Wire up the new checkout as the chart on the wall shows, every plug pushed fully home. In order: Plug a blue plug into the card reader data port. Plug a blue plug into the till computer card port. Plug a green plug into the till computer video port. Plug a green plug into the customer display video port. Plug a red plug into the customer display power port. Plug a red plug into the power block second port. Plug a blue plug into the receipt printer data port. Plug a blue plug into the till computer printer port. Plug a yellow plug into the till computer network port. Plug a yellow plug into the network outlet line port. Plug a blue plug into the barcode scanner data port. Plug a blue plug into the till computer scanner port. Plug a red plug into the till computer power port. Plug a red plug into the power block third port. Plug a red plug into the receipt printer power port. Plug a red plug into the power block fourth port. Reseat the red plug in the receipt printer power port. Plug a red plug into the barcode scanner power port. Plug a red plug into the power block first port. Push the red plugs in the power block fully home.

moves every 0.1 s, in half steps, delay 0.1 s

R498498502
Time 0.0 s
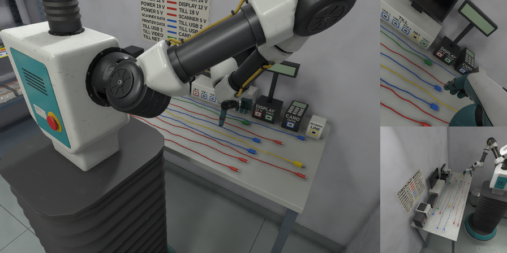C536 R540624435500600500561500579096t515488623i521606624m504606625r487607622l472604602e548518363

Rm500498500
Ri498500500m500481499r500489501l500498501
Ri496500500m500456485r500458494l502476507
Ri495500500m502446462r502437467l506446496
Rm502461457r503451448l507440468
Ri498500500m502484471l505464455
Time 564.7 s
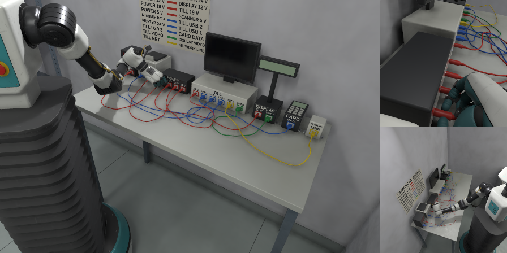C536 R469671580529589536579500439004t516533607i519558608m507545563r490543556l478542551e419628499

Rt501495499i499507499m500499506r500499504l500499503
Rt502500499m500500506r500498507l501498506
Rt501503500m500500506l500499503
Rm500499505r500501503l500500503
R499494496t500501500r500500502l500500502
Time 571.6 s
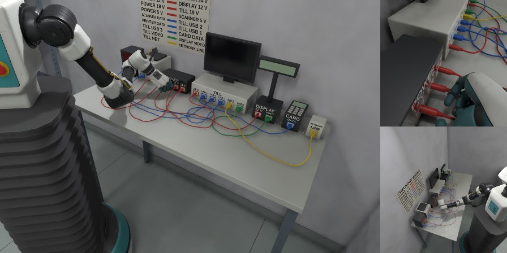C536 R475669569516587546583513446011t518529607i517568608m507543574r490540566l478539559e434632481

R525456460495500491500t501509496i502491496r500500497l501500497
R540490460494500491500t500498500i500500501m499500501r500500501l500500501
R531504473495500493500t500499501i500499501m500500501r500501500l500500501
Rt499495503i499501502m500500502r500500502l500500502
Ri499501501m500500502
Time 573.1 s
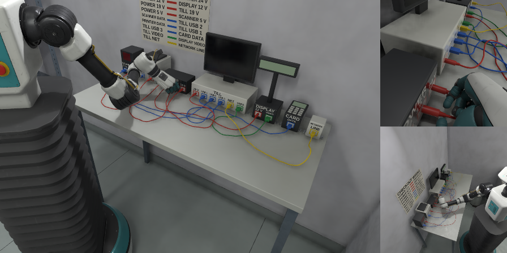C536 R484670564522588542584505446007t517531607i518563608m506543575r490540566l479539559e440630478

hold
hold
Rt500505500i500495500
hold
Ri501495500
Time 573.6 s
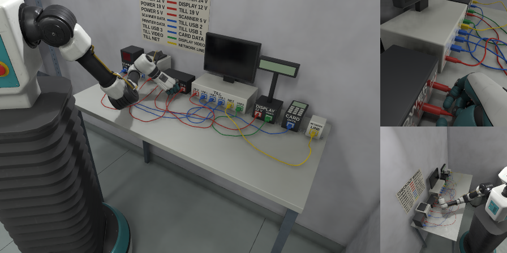C536 R485672564522588542584505446003t517533607i518560608m506543575r490540566l479539559e439630478

Rt500502500i501495500
Ri501495500
Rt500502500i500495500
Rt500499499i500498499m500500499
Rt501505497i501494496m500500497r500501498l500500498
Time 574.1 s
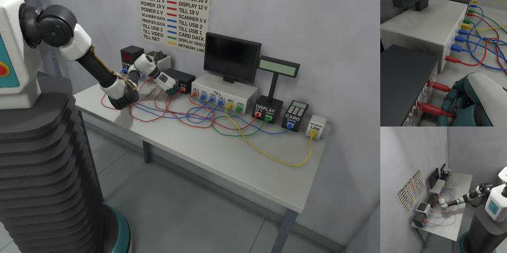C536 R485672564522588542584505446000t517536607i519555609m506543574r490540566l479539559e439630478

Rt501510495i502490494m500500497r500500497l501500497
Rt501510495m500500497r500500497
Ri502491495m500500497r500500497l501501497
Rm500500497r500500497
Rm500500497r500500497l500500498
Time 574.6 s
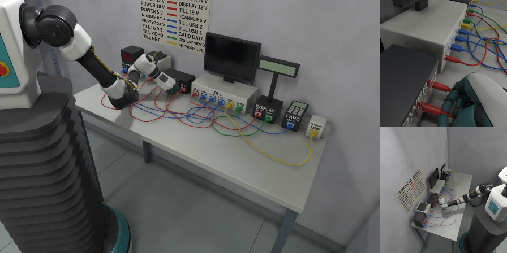C536 R485672564522588542584505446000t517537606i519553608m506543570r490540562l479540556e439630478

Rm500500497r500500497l500500498
hold
R498496502m500500497r500501498l500501498
R499494506
R501494508
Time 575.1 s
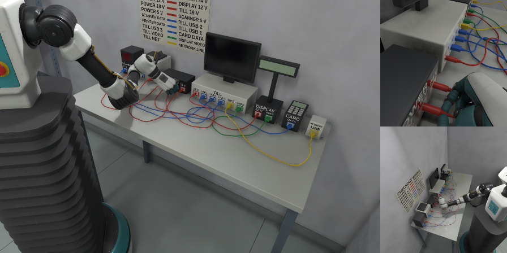C536 R484672564522588542584505446000t517537606i519553608m507543565r490541558l479541552e439630478

R503494509m500501498r500501499l500501499
R503496509
R504496511
Rm500501500r499501499
R502496511
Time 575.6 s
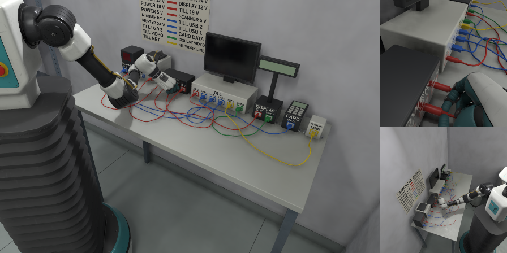C536 R485672564522588542584505445000t516537606i519553608m507545563r490542556l478542551e439630479

hold
hold
R500496502
R499496496r500501499
R499498496t502505497i501496497m500500502r500500501l501499501
R498498498498500500500t501498500i500505499m500499503r500499504l501497503
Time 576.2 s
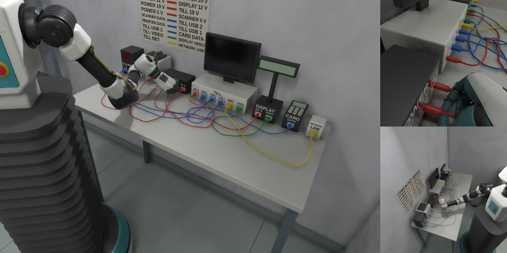C536 R485672564522588542584505446000t517537606i519553607m507545563r490543556l478541551e439630478

Rt501493501i499511500m500499509r500499506l501498507
R498496498t500492502i498511501m500499506r500499505
Rm500500506r500500502l500500504
Rt500498500m500500504r500500502
Rt500499499m500500502r500500502l500500501
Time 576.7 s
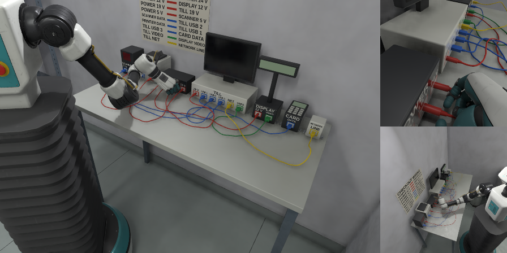C536 R485672564522588542584505446009t518529607i518564607m507544573r490541563l479539559e439630478

Rm500500501r500500502
Ri500502501r500500502
R498494498r500499501
R495478493i499503500r500499501
R490458486500498500500t499493500i499509500
R477444468498490498500t497485504i497517502
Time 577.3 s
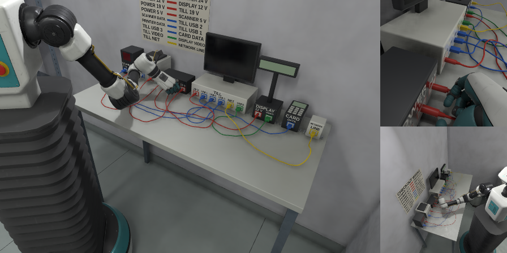C536 R484669563522588542584505446011t518528606i517566608m507544574r490540566l478539559e440630478

R465442447496482497500t498487503i498513502
R453446431495474495500t499492502i499506502
R449450422493466495500
R447462420493464495500
R448472424491464494500
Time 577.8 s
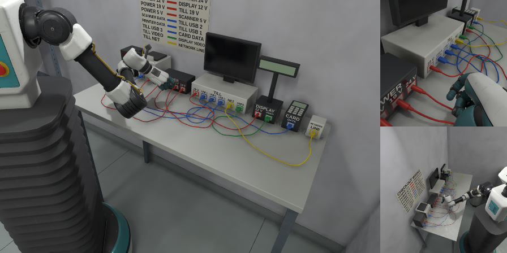C536 R473656546516589542594499467033t516514609i515580611m507544574r490540566l479539559e452626456

R448480426491466494500
R449484430493468495500
R465490455496480497500
R484494485498492500500
R496498501
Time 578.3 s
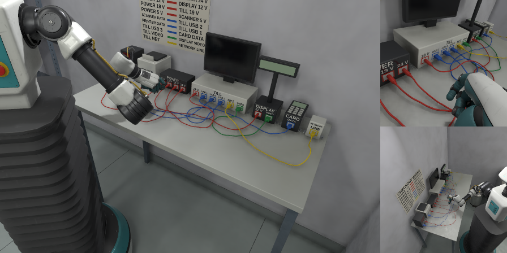C536 R464653532510591541599494487033t516514609i515580611m507544574r490540566l479539559e458620440

hold
hold
hold
hold
R495498503
hold
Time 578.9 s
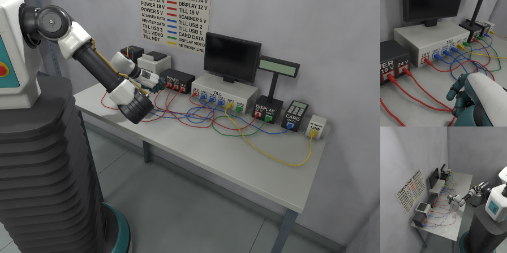C536 R464653532510591540599495488033t516514609i515580611m507544574r490540566l479539559e458619440

hold
hold
R522506524503512505500t501511497i502489497
R549514545508524512500
R563516556509532516500t501510498i501491498
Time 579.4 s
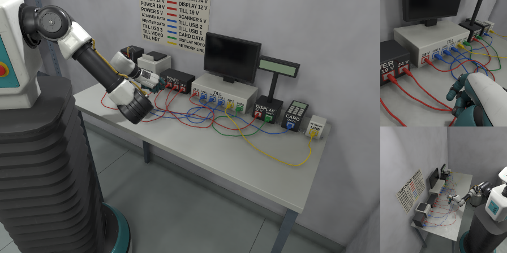C536 R465653534510591541599496485029t516516609i516577610m507544574r490540566l479539559e459619442

R563516556509532516500t501508499i501494499
R562516554512532514500i501495500
R562518554512532514500t500503500i500498500
R560520551510532514500t499495499i500496499
R554520548510528514500t500498500i500498500
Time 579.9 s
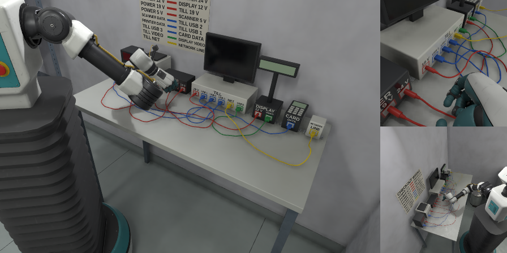C536 R482659548510588546590512458009t517530606i518565608m507544574r490540566l479539559e464615456

R535514531506518509500t500499499i500498499
R512504512t501505499i501496498m500500498r500500498l500500498
R498496500500502500500t500501500i500499500m499500500r500500501l501500500
Rt500503499i500497499m500500499r500500499l501500500
Rt500501501i499503501m500500501r500500501l500500501
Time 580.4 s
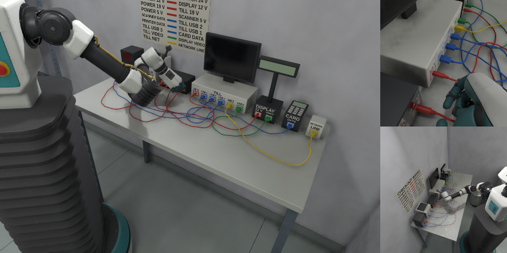C536 R490662555510587549582520447007t517530605i518561606m506544573r490540565l479539558e462617464

R505506507m500500501l500500501
R515518521
R519526530
R516526527
R511522518
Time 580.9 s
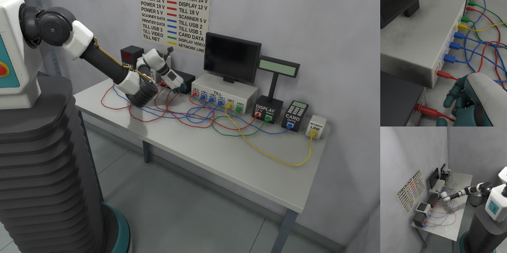C536 R493666559510587549582520447008t517531606i518564607m506543574r490540566l479539560e457621469

R506518511
R503514507
R500514502
R500508502
hold
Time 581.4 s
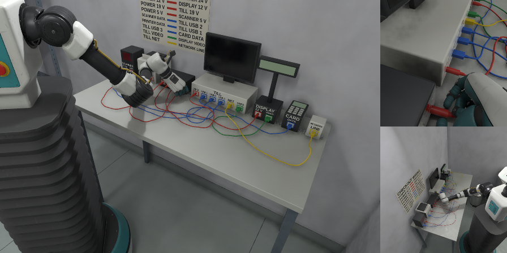C536 R495671561511587549582520447008t517531606i518564607m506543574r490540566l479539560e454623472

Rt500499500
Rt500505500i500496500
R498498500
Rt500504500i500495500
Ri500495500
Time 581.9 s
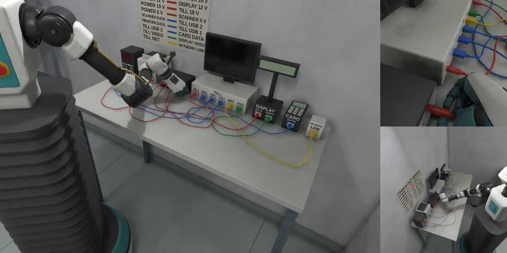C536 R495672561511587549582520447002t517535607i518561608m506543574r490540566l479539560e453623472

Rt500496500i500495500
Rt500499499i500499499
Rt501504497i501497497m500500498r500500498l500500498
Rt501508496i501494496m500500497r500500497
Ri501493496m500500497r500500497l501500497
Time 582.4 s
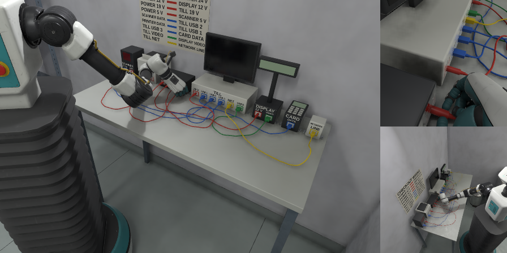C536 R495672561511587549582520447001t518534605i519558607m506543573r490540565l479539558e453623472

Rt501508497i502492497m500500497r500500497
Rm500500497r500500497l501501497
Rm500500497r500500497
Ri501492496m500500497r500500497l500500498
R497496504m500500497r500501497l500500498
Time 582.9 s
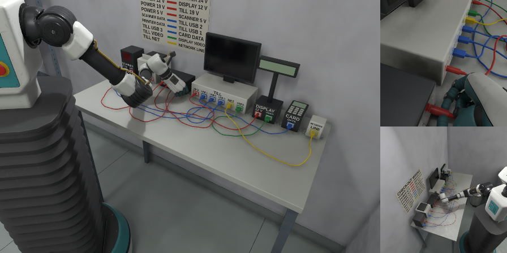C536 R495672561511587549582520447000t518535606i520557607m506544568r490540561l479540555e453623472

R499496506
R501496508t501508496m500500497r500501498l500501498
R502494511
R502496513
R502498513m500501499r499501499l500501499
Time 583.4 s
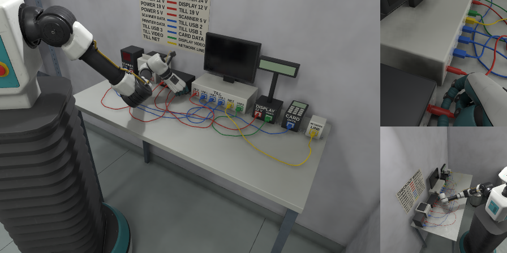C536 R495671561511587549582520446000t517536605i520557607m506544564r490541557l478541552e453623473

R502498513
hold
R502496511i500492496r500502499
hold
hold
